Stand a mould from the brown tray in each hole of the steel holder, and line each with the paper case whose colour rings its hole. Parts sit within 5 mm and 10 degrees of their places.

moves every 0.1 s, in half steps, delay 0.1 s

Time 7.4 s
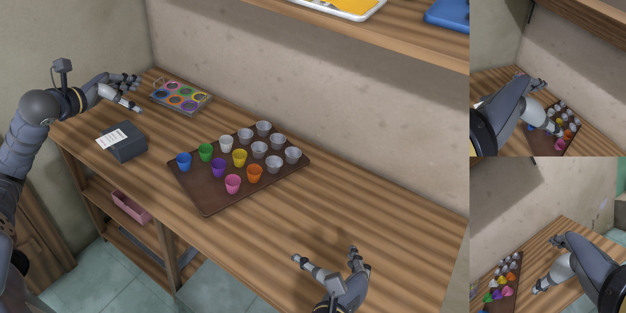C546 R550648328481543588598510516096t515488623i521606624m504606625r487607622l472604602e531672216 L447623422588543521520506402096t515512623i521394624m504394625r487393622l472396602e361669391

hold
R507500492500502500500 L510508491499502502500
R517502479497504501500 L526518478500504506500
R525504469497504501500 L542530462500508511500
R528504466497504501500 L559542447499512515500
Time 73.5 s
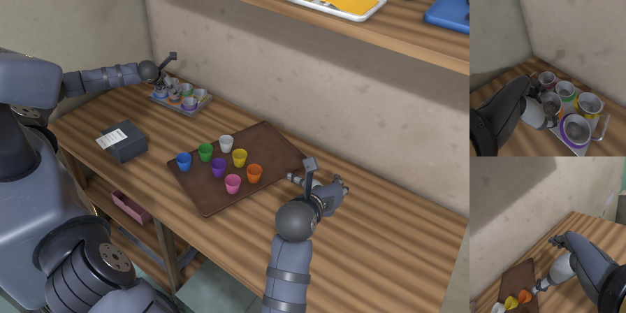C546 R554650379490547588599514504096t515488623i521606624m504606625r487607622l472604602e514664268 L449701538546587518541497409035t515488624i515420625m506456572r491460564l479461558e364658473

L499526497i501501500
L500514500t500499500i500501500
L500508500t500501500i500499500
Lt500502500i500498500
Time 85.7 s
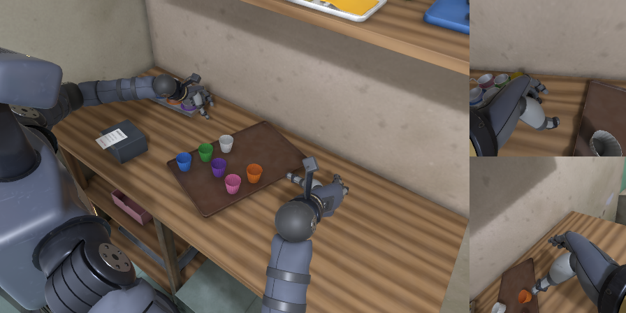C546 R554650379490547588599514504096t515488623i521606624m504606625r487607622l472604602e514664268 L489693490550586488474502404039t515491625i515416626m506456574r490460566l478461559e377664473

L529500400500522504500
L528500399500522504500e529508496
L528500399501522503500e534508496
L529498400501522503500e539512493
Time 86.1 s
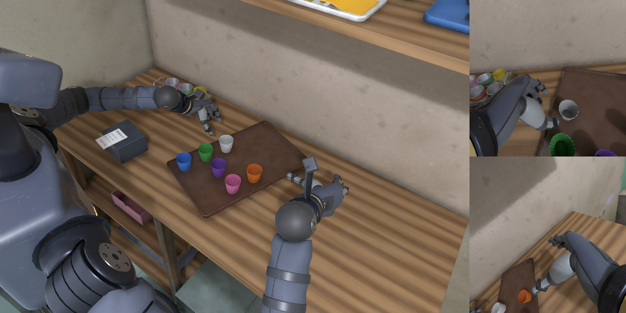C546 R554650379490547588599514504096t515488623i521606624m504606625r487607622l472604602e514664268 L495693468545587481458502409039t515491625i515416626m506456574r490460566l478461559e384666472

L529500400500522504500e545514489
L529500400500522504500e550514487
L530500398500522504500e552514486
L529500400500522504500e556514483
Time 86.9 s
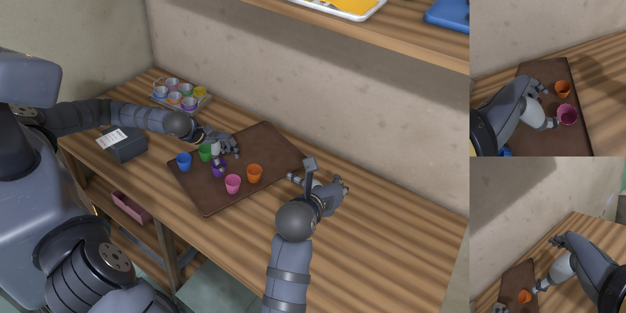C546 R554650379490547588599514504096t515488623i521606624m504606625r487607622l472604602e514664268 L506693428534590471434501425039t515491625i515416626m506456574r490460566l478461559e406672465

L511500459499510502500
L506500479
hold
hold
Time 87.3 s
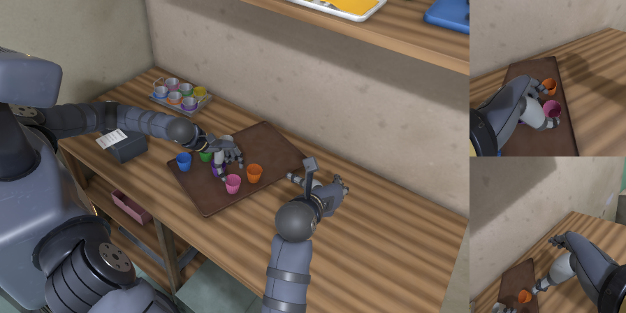C546 R554650379490547588599514504096t515488623i521606624m504606625r487607622l472604602e514664268 L508693422532590469431500428039t515491625i515416626m506456574r490460566l478461559e410672463

hold
L500518500
L500536500
L500540500
L499534502502500501500t500497500i500503500
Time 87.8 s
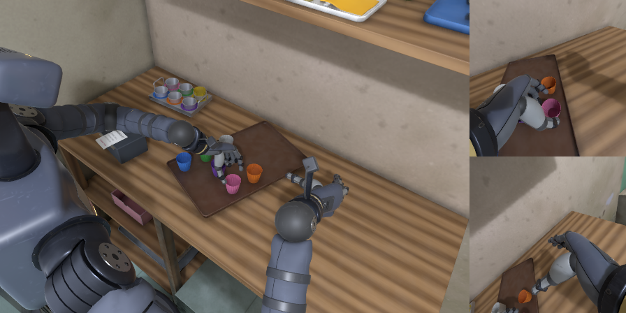C546 R554650379490547588599514504096t515488623i521606624m504606625r487607622l472604602e514664268 L508698422532590469430500428039t515491625i515416626m506456574r490460566l478461559e409675462

L497526501t500496500i500504500
L498516499
L500508500t500499500i500501500
Li500501500m500500499l501500499
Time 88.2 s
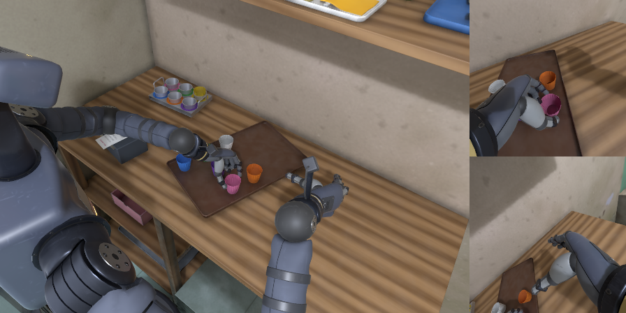C546 R554650379490547588599514504096t515488623i521606624m504606625r487607622l472604602e514664268 L508703422531590470430500428034t515487625i515419626m506456574r490460566l478461559e407677461

Li500502500m500500499l501500500
hold
Lt500496500i500505500m500500501
Li500505500
Lt500496500i500506500
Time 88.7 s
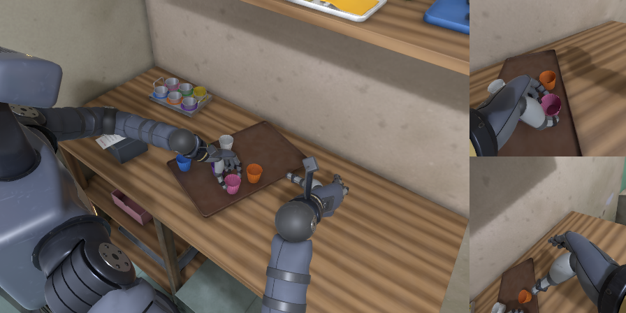C546 R554650379490547588599514504096t515488623i521606624m504606625r487607622l472604602e514664268 L508703422531590470430500428031t515485625i515423626m506457574r490460566l479461559e408677461

Lt500499500i500502500
Lm500500499
Lr500499499l500500499
Lm500500498
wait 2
L499478502
L496454505500498500500
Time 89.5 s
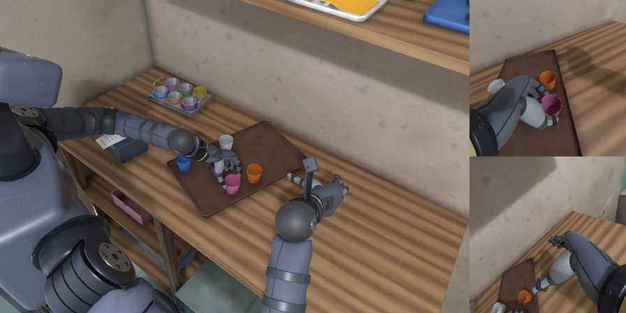C546 R554650379490547588599514504096t515488623i521606624m504606625r487607622l472604602e514664268 L508700422532590470431500428031t515486625i515424626m506457572r490459565l479461558e408676461

L486438525500492500500e500468522
L477434549500486500500
L467444571500480500500
L459460585500476500500
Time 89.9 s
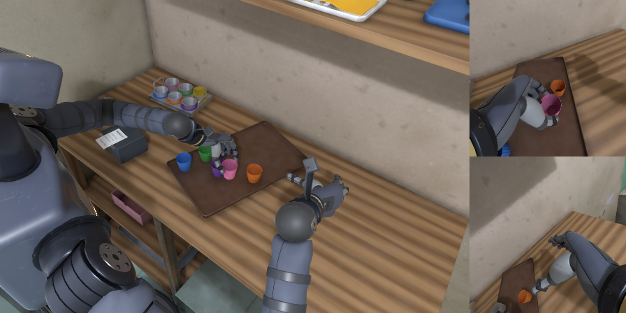C546 R554650379490547588599514504096t515488623i521606624m504606625r487607622l472604602e514664268 L503688432534590473438500422031t515486625i515424626m506457572r490459565l479461558e405670467

L456474593500472500500
L456482593500472500500e446478524
L456488593500472500500e445478522
L456492594500472500500e444482517
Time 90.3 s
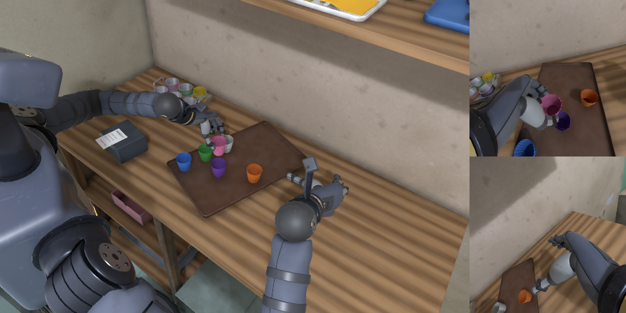C546 R554650379490547588599514504096t515488623i521606624m504606625r487607622l472604602e514664268 L494684453540590481456500410031t515486625i515424626m506457572r490459565l479461558e393665472

L456498594500472500500e446484512
L456498594500472500500
L456500594500470500500
L456500594500470500500
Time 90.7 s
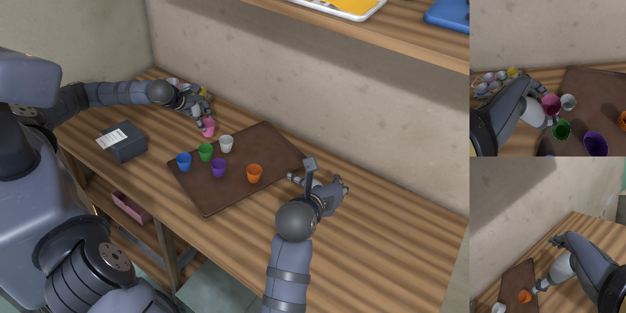C546 R554650379490547588599514504096t515488623i521606624m504606625r487607622l472604602e514664268 L483683476543590491479500402031t515486625i515424626m506457572r490459565l479461558e381662474

L456500594500472500500
L456500594500472500500e466484504
L456500594500472500500e470480506
L456498593502472501500e475482503
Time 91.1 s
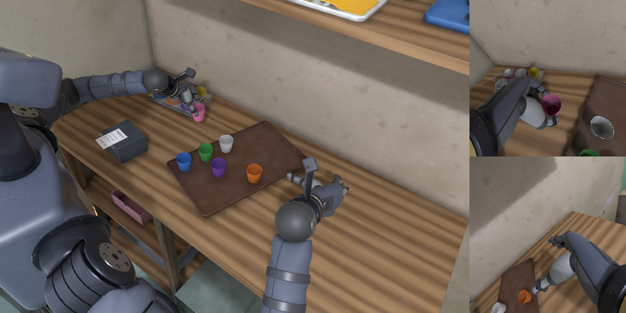C546 R554650379490547588599514504096t515488623i521606624m504606625r487607622l472604602e514664268 L473683498544590500500500400031t515486625i515424626m506457572r490459565l479461558e373659475

L456500593502470501500e482488502
L456502593500470500500e487490501
L458500593500472500500
L457500595500472500500
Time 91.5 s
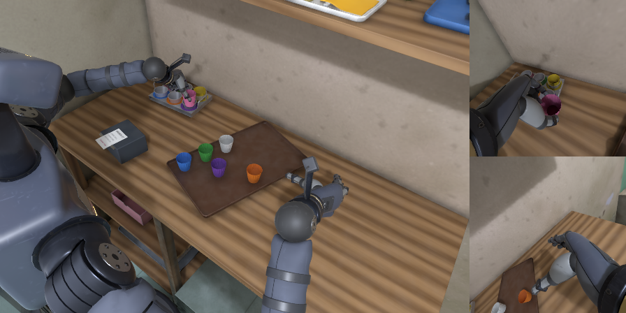C546 R554650379490547588599514504096t515488623i521606624m504606625r487607622l472604602e514664268 L465683516543590508519500402031t515486625i515424626m506457572r490459565l479461558e370656475

L456502594500472500500
L456502593502472501500
L456502593502470501500
L458502593500470500500e521490506
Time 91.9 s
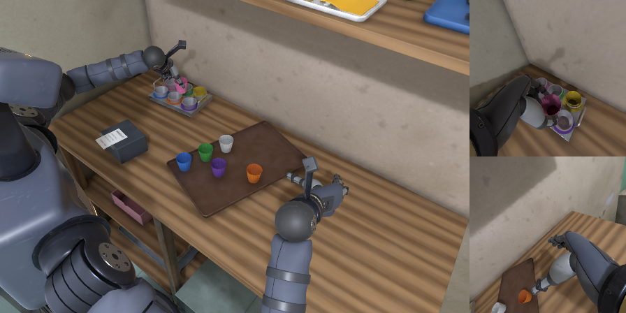C546 R554650379490547588599514504096t515488623i521606624m504606625r487607622l472604602e514664268 L455684537540590517540500408031t515486625i515424626m506457572r490459565l479461558e372656476

L458504593500472500500
L460506589502472501500
L464508578502476501500
L471510564502480501500
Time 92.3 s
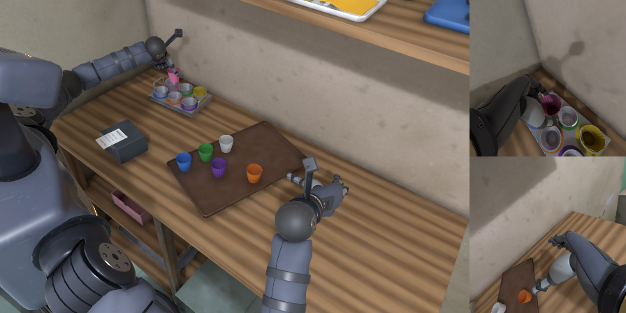C546 R554650379490547588599514504096t515488623i521606624m504606625r487607622l472604602e514664268 L446685557536590525557499418031t515486625i515424626m506457572r490459565l479461558e378654477

L481510544502486501500
L488510525500492500500
L496506511
hold
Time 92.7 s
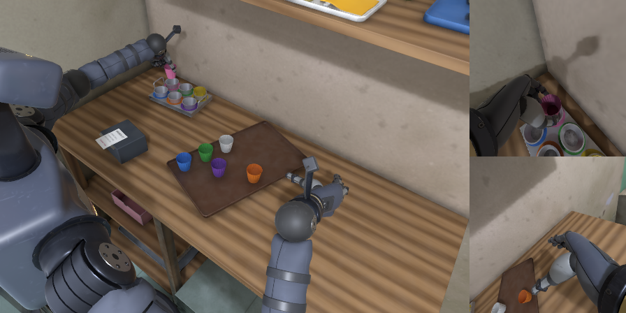C546 R554650379490547588599514504096t515488623i521606624m504606625r487607622l472604602e514664268 L443687564534590527563499422031t515486625i515424626m506457572r490459565l479461558e383654477

hold
L498522499502498501500
L498546499
L501556498503498499500
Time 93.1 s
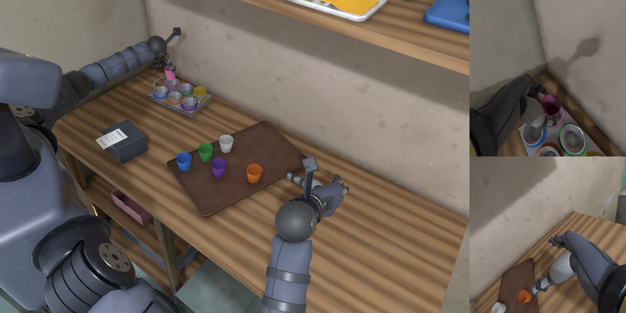C546 R554650379490547588599514504096t515488623i521606624m504606625r487607622l472604602e514664268 L443692564534590528564500423031t515486625i515424626m506457572r490459565l479461558e383656476

L500550500
L500538500500500500500
L501526498
L501516498t500499500i500501500
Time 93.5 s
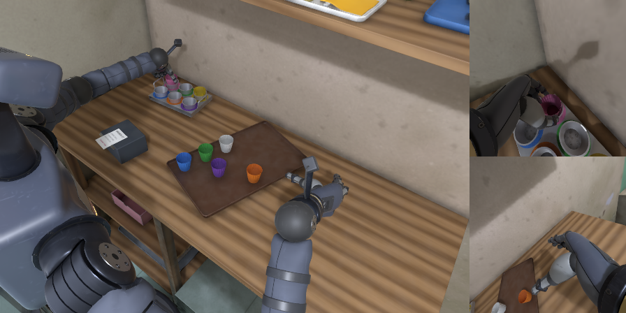C546 R554650379490547588599514504096t515488623i521606624m504606625r487607622l472604602e514664268 L443701564534590529564500423031t515486625i515424626m506457572r490459565l479461558e383659475

L500508500t500501500i500499500
Lt500503500i500497500
Lt500504500i500496500
Lt500506500i500493500
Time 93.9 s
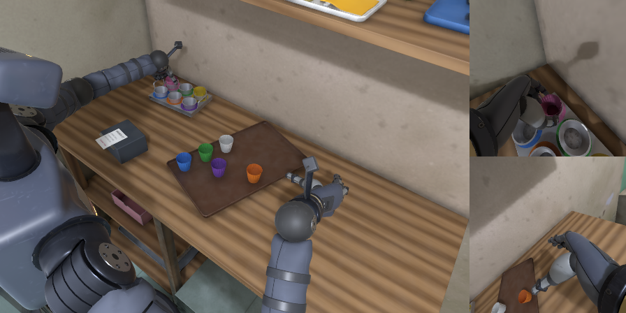C546 R554650379490547588599514504096t515488623i521606624m504606625r487607622l472604602e514664268 L443702564534590529564500423034t515488625i515421626m506457572r490459565l479461558e384660475

Lt500503500m500500501r500500501l500500501
hold
L500498500m500500502
L500480494e490488505
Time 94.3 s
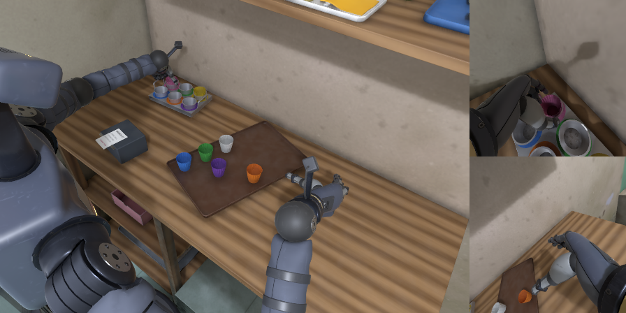C546 R554650379490547588599514504096t515488623i521606624m504606625r487607622l472604602e514664268 L443702564534590529564500423040t515491625i515416626m506457573r490459566l478461559e384660475

L504464484500504500500
L516462457501510498500
L528472427501516496500
L534484410500520496500
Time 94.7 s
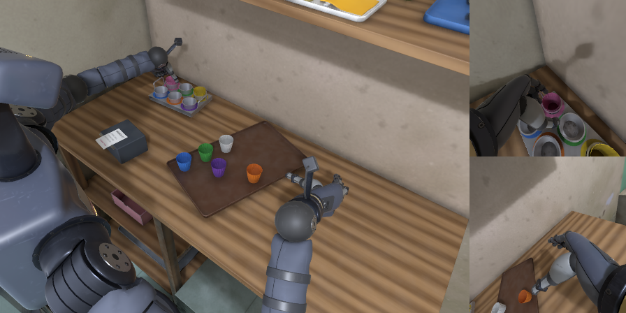C546 R554650379490547588599514504096t515488623i521606624m504606625r487607622l472604602e514664268 L447694552538589527557500418040t515491625i515416626m506457574r490459566l478461559e377658475

L536490405500520496500
L537494403501520496500e465500495
L538498401501522496500
L538498401500522496500
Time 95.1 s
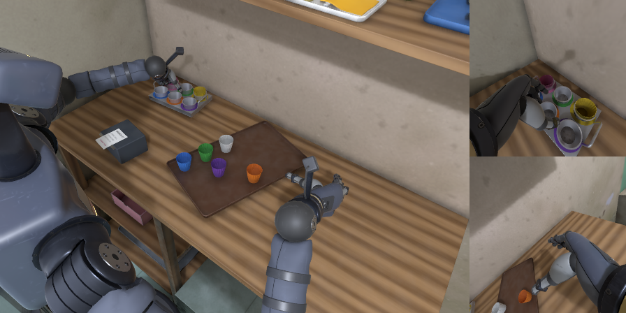C546 R554650379490547588599514504096t515488623i521606624m504606625r487607622l472604602e514664268 L455693533543587522546500411040t515491625i515416626m506457574r490459566l478461559e369659474

L538500401499522497500
L539500403500522496500
L539502403500522496500e499506497
L539500403500520496500
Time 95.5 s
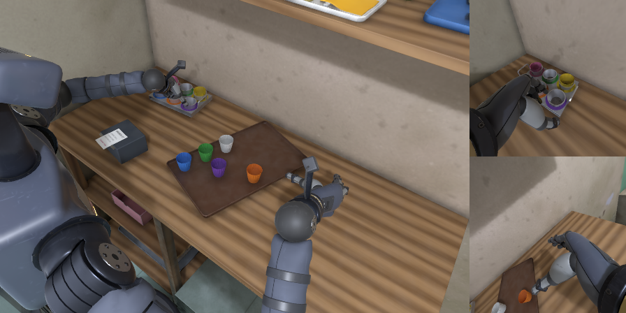C546 R554650379490547588599514504096t515488623i521606624m504606625r487607622l472604602e514664268 L463693512549586515531499405040t515491625i515416626m506457574r490459566l478461559e367661473

L537500403500520496500
L537502403501522496500
L539500403501522496500
L538502405500520496500e527518495
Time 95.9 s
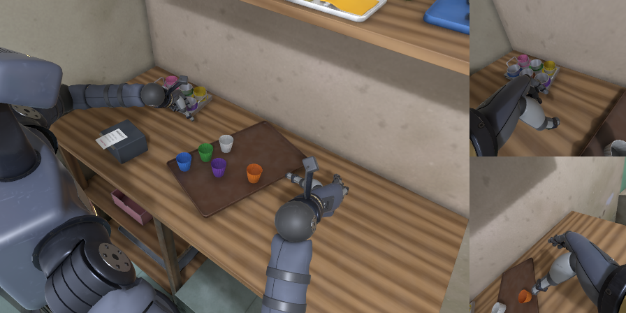C546 R554650379490547588599514504096t515488623i521606624m504606625r487607622l472604602e514664268 L471693490553584508515499401040t515491625i515416626m506457574r490459566l478461559e371665472

L538502405500520496500e530518494
L536500405501522496500e535522492
L536500407501522498500e538524491
L533500418501518498500e538522491
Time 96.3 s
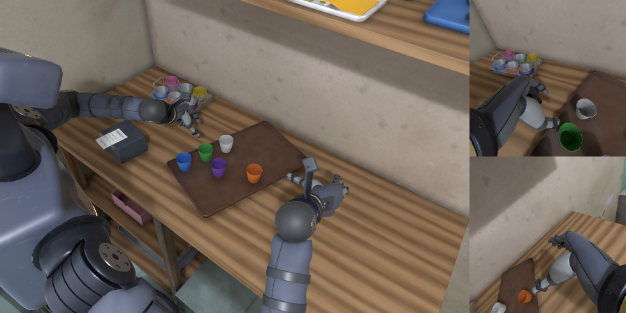C546 R554650379490547588599514504096t515488623i521606624m504606625r487607622l472604602e514664268 L480693469556583500500500400040t515491625i515416626m506457574r490459566l478461559e378670470

L527500433500514496500e534516489
L518500453499510497500
L511500470501508498500
L506500485
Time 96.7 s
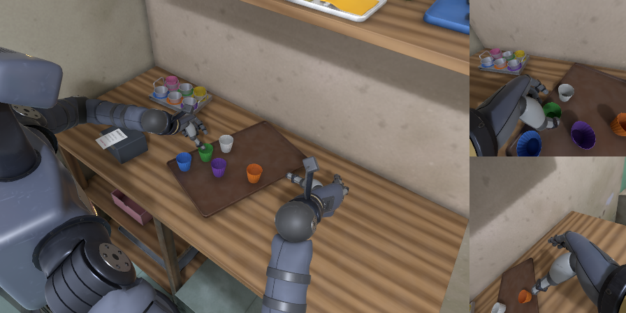C546 R554650379490547588599514504096t515488623i521606624m504606625r487607622l472604602e514664268 L484693458557582495491500400040t515491625i515416626m506457574r490459566l478461559e384673469

hold
hold
hold
L499518502
L499536504497498501500
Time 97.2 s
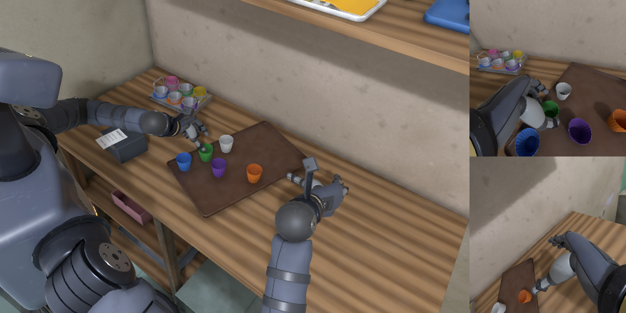C546 R554650379490547588599514504096t515488623i521606624m504606625r487607622l472604602e514664268 L484693457558582495491500400040t515491625i515416626m506457574r490459566l478461559e383674468

L499540502
L500534500t500498500i500502500
L500524500t500497500
L498516499t500497500
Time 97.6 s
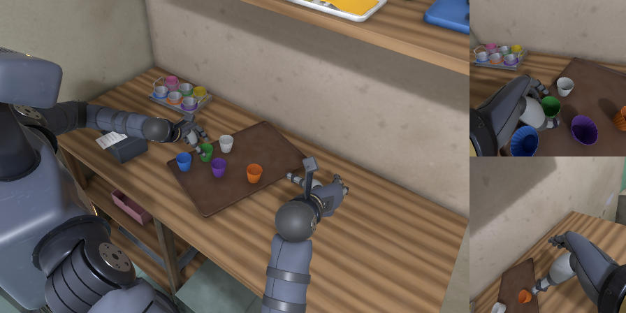C546 R554650379490547588599514504096t515488623i521606624m504606625r487607622l472604602e514664268 L484702457557582495492499400039t515490625i515416626m506457574r490459566l478461559e382676467

L500508500t500497500i500503500
Lt500497500
L500500500t500501500i500500499
Lt500499500i500501500m500500499
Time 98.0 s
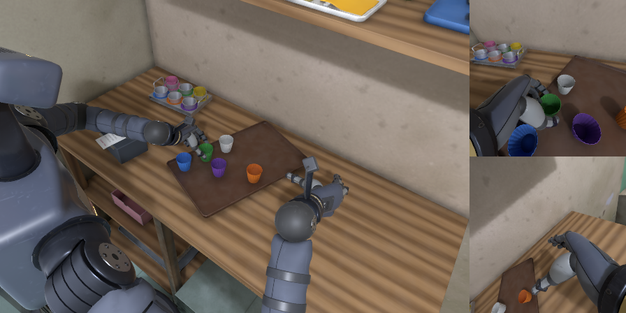C546 R554650379490547588599514504096t515488623i521606624m504606625r487607622l472604602e514664268 L484703457557582495492499400035t515487625i515419625m506457574r490459566l478461559e382677466

Lt500498500i500503500m500499500
Lt500496500i500505500m500500501
Lt500496500i500505500m500500501
Lt500496500i500506500
Lt500499500i500502500m500500499
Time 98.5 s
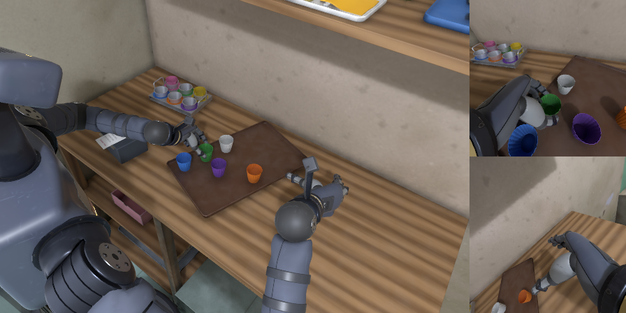C546 R554650379490547588599514504096t515488623i521606624m504606625r487607622l472604602e514664268 L484703457557582495492499400030t515485625i515423626m506456575r490459566l478461559e382677466

Lm500500498r500500499l501500499
hold
hold
L499478502
L496456509e503478514
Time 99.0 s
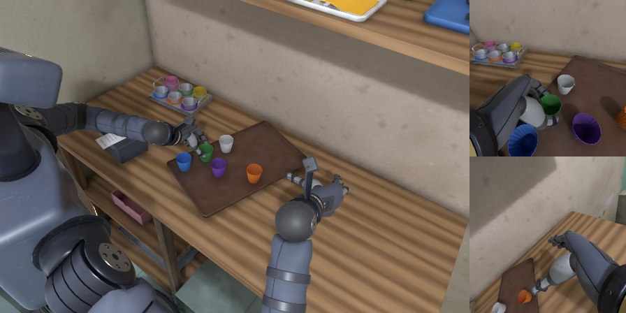C546 R554650379490547588599514504096t515488623i521606624m504606625r487607622l472604602e514664268 L484701457557582495492499400031t515485625i515423626m506456573r490459565l479461558e382676467

L491444535500496500500e495466519
L483446562500490500500e481464521
L477458583500488500500e469464518
L475472595500486500500e464466516
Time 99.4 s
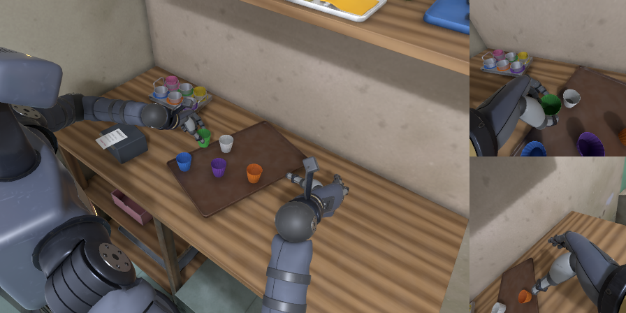C546 R554650379490547588599514504096t515488623i521606624m504606625r487607622l472604602e514664268 L481691470557582498498499400031t515485625i515423626m506456573r490460565l479461558e378669471

L473482599500486500500
L473488599502486501500
L472492601502484501500
L472496601500484500500
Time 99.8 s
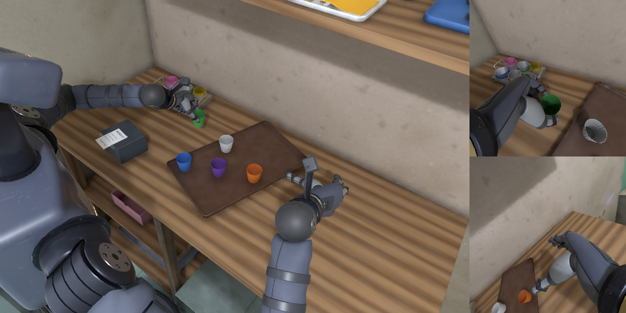C546 R554650379490547588599514504096t515488623i521606624m504606625r487607622l472604602e514664268 L475688492557582505509500400031t515485625i515423626m506456573r490459565l479461558e371663473

L472498601500484500500e479480505
L471500598500484500500e485480505
L473500599501484498500e490484505
L473500599503486499500
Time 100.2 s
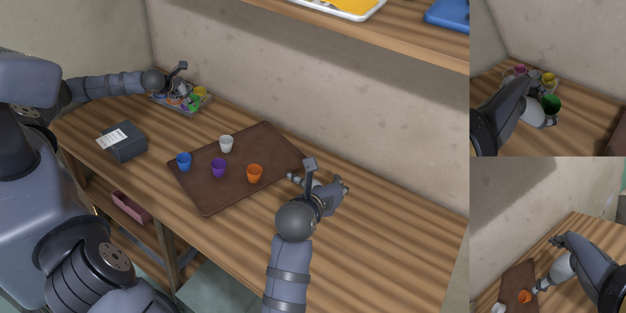C546 R554650379490547588599514504096t515488623i521606624m504606625r487607622l472604602e514664268 L469688514556582511520499402031t515485625i515423626m506456573r490459565l479461558e368659474

L473500599502486501500
L473498599500484500500
L473498599500484500500
L474500597502484501500
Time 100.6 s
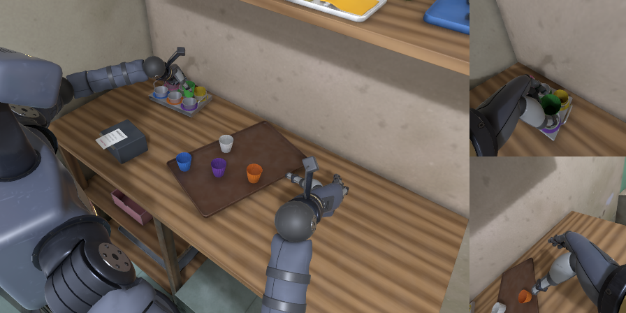C546 R554650379490547588599514504096t515488623i521606624m504606625r487607622l472604602e514664268 L463688536554582517531499405031t515485625i515423626m506456573r490459565l479461558e370658475

L477500583502486501500
L483500568502490501500
L488498549503492499500
L491500529
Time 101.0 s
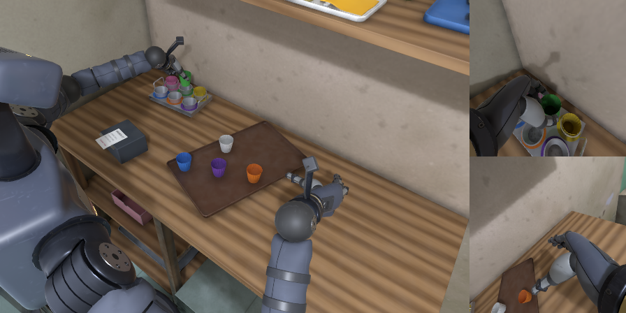C546 R554650379490547588599514504096t515488623i521606624m504606625r487607622l472604602e514664268 L459688552553582522538500408031t515485625i515423626m506456573r490459565l479461558e375658475

L495498513500498500500
L499498504500498500500
hold
hold
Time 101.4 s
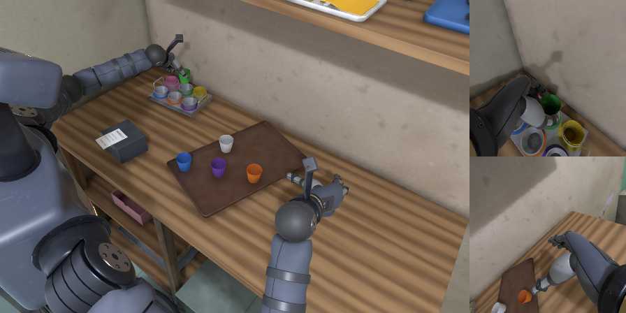C546 R554650379490547588599514504096t515488623i521606624m504606625r487607622l472604602e514664268 L459687554553582523540500408031t515485625i515423626m506456573r490459565l479461558e376658475

hold
hold
L500524500e500502500
L502548501e501510496
L500556500
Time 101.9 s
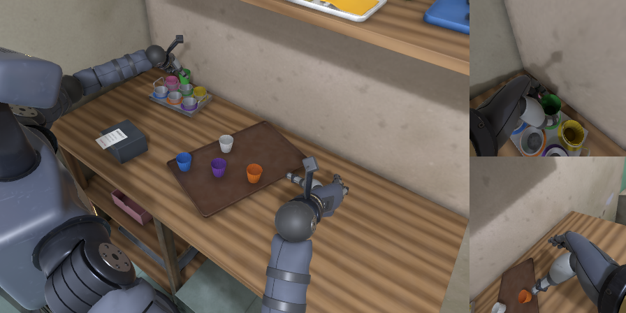C546 R554650379490547588599514504096t515488623i521606624m504606625r487607622l472604602e514664268 L459693554552582523540500408031t515485625i515423626m506456573r490459565l479461558e376659475

L501550498
L500540500
L500528500i500501500
L498516499t500499500i500501500
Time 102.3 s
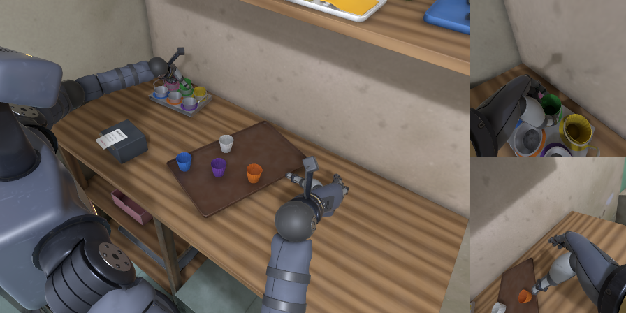C546 R554650379490547588599514504096t515488623i521606624m504606625r487607622l472604602e514664268 L459702554553582523540500408031t515485625i515423626m506456573r490459565l479461558e377662474

L500508500t500501500i500499500
L500502500t500503500i500498500
Lt500504500i500496500
Lt500505500i500494500
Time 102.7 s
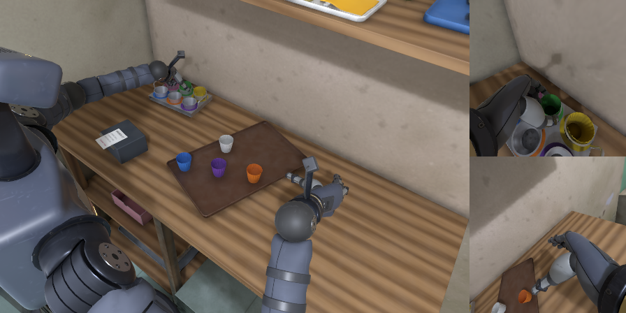C546 R554650379490547588599514504096t515488623i521606624m504606625r487607622l472604602e514664268 L459703554553582523540500408033t515487625i515422626m506456573r490459565l479461558e377663474

Li500494500m500500501r500500501l500500501
hold
L500496500i500499500
L501480496
